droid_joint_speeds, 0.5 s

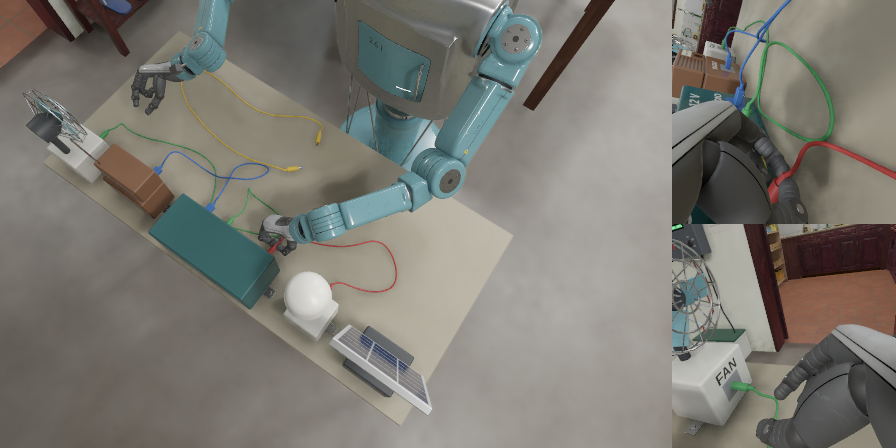R joints 32 59 -27 115 2 -85 143, 582 -455 867, 79 0 -62, 0 -100 0, 12, tips 15 28 124, 15 67 126, 7 44 74. L joints 65 5 -39 60 56 -62 -72, 675 18 785, 45 0 -89, 0 100 0, 0, tips 18 -36 107, 19 -54 108, 7 -44 74. Torso joints 204. Base. Camera 859 312 1841, -29 -18 -94, -57 82 1

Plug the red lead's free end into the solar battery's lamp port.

[0.01, -0.01, 0.00, -0.01, 0.00, 0.00, 0.00, 0.87, 0.000, 0.000, 0.000, 0.000, 0.000, 0.000, 0.000, 0.000, 0.000, 0.08, -0.04, 0.02, -0.17, 0.07, 0.01, -0.15, 1.00, 0.004, -0.029, -0.020, 0.006, 0.027, -0.022, 0.000, 0.001, -0.008, 0.000, 0.000, 0.000, 0.000]
